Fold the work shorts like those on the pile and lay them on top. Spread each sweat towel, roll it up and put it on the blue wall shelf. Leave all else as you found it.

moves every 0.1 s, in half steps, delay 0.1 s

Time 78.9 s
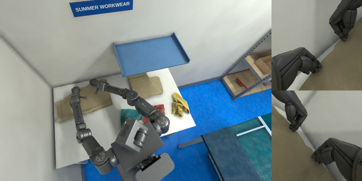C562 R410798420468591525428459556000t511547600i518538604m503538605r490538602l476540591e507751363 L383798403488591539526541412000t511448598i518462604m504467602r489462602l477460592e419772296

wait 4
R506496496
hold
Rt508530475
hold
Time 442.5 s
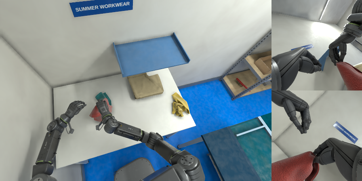C562 R449725339468574559464433565003t508534605i518548607m503551608r489540602l477542592e541732281 L428716334553553566467585458000t511465605i517458605m503457606r490458603l477456591e407692226

L517526457514480493500t501520501i501478502m500481502r499482502l497479503
L520534444517474491500t501531500i502465501m500470501r499468500l499470500
L522538440519470489500t501528499i499476499m501477499r500475499l501475497
L522538440519468489500i499485497m501484498r501485498l502486496
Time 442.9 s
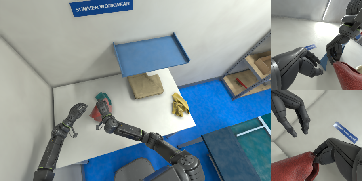C562 R449725339468574559464433565003t508534605i518548607m503551608r489540602l477542592e541732281 L430720327547546576475589461042t512487606i519432608m503434607r488434604l475431594e406701214

L522538444521466488500i499494498m500492498r501493498l502493498
L520540450521466490500m500495499r501496499e533578435
L521540456522466492500e544578447
R502498500 L525540460524468494500
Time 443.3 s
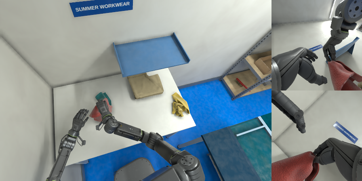C562 R449725339468574559464433565003t508534605i518548607m503551608r489540602l477542592e541732281 L432726319533534588488594469063t513498605i518423605m503423605r489423602l477422590e410714202

L532540466524468496500
L538540469524466496500
L544538473524466498500
L548538476524466498500
